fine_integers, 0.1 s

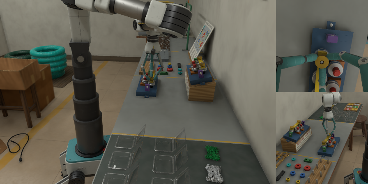R 370 -19 84, 0 1 -100, -75 66 1, 23, tips 0 -17 198, 16 8 199, -15 10 199. Base. Camera 102 -1157 544, 15 89 -42, 99 -16 0
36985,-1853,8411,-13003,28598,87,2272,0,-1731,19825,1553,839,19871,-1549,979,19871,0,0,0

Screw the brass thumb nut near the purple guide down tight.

37013,-1846,8409,-3257,31237,100,747,0,-528,19428,-267,113,19167,149,-233,19170,-7,-11,-1
